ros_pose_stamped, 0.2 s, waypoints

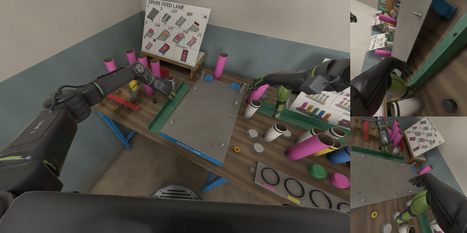R 393 -270 289, 0 0 -100, 91 43 0, 96, tips 15 -12 123, 21 106 124, 4 106 125, -13 107 122, -28 104 102. L 610 70 81, 45 -21 -87, 43 90 0, 27, tips 15 -26 124, 24 -68 125, 6 -68 125, -10 -40 66, -21 -39 60. Base. Head 3 55. Camera 95 2 611, 57 3 -82, 5 -100 0
right_pose: {position: {x: 0.3934, y: -0.2698, z: 0.2894}, orientation: {x: -0.536, y: -0.844, z: 0.002, w: 0.001}}
right_gripper: {position: 0.0960}
right_thumb: {thumb_x: 0.0150, thumb_y: -0.0121, thumb_z: 0.1231}
right_index: {index_x: 0.0211, index_y: 0.1057, index_z: 0.1242}
right_middle: {middle_x: 0.0040, middle_y: 0.1064, middle_z: 0.1253}
right_ring: {ring_x: -0.0125, ring_y: 0.1068, ring_z: 0.1216}
right_little: {little_x: -0.0282, little_y: 0.1044, little_z: 0.1022}
left_pose: {position: {x: 0.6104, y: 0.0697, z: 0.0807}, orientation: {x: 0.214, y: 0.942, z: -0.056, w: 0.251}}
left_gripper: {position: 0.0270}
left_thumb: {thumb_x: 0.0153, thumb_y: -0.0259, thumb_z: 0.1242}
left_index: {index_x: 0.0236, index_y: -0.0678, index_z: 0.1252}
left_middle: {middle_x: 0.0061, middle_y: -0.0679, middle_z: 0.1255}
left_ring: {ring_x: -0.0097, ring_y: -0.0403, ring_z: 0.0663}
left_little: {little_x: -0.0212, little_y: -0.0390, little_z: 0.0598}
base: {forward: 0.0000, left: 0.0000, turn_left: 0.000}
head: {pan: 0.051, tilt: 0.958}

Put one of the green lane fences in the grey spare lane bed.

right_pose: {position: {x: 0.3935, y: -0.2699, z: 0.2893}, orientation: {x: -0.536, y: -0.844, z: 0.002, w: 0.001}}
right_thumb: {thumb_x: 0.0149, thumb_y: -0.0120, thumb_z: 0.1231}
right_index: {index_x: 0.0211, index_y: 0.1056, index_z: 0.1243}
right_middle: {middle_x: 0.0039, middle_y: 0.1063, middle_z: 0.1253}
right_ring: {ring_x: -0.0126, ring_y: 0.1067, ring_z: 0.1216}
right_little: {little_x: -0.0282, little_y: 0.1043, little_z: 0.1022}
left_pose: {position: {x: 0.6099, y: 0.0704, z: 0.0572}, orientation: {x: 0.213, y: 0.943, z: -0.056, w: 0.251}}
left_gripper: {position: 0.0201}
left_thumb: {thumb_x: 0.0153, thumb_y: -0.0297, thumb_z: 0.1241}
left_index: {index_x: 0.0236, index_y: -0.0639, index_z: 0.1252}
left_middle: {middle_x: 0.0061, middle_y: -0.0631, middle_z: 0.1255}
left_ring: {ring_x: -0.0097, ring_y: -0.0402, ring_z: 0.0664}
left_little: {little_x: -0.0214, little_y: -0.0390, little_z: 0.0597}
base: {forward: 0.0001, left: 0.0001, turn_left: 0.000}
